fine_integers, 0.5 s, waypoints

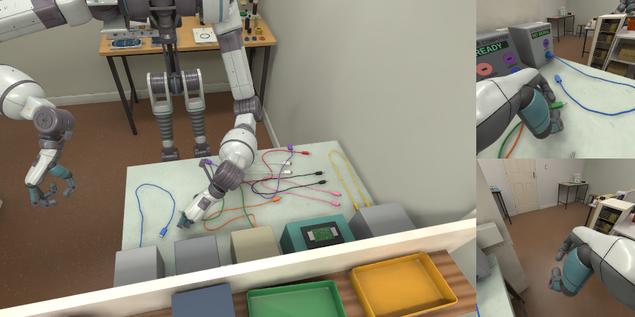R 608 -394 162, 39 27 -88, 57 -82 0, 8, tips 24 38 133, 26 79 136, 9 54 92. L 646 -18 -1, -27 -36 -89, -80 60 0, 10, tips 25 -37 133, 26 -80 135, 9 -54 93. Base. Camera 1180 28 943, -63 17 -76, 21 98 4
60805,-39438,16189,-27847,-8726,-6941,775,2377,3802,13345,2606,7851,13561,878,5383,9239,64588,-1801,-81,12100,-24173,2883,1029,2479,-3667,13311,2613,-8047,13545,868,-5424,9325,0,0,0

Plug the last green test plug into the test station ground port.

60870,-39445,16181,-27845,-8726,-6938,787,2369,3823,13338,2592,7895,13573,878,5387,9254,64583,-1796,-279,12127,-24154,2884,181,2379,-4072,13312,2637,-7118,13543,868,-5430,9285,0,-1,0
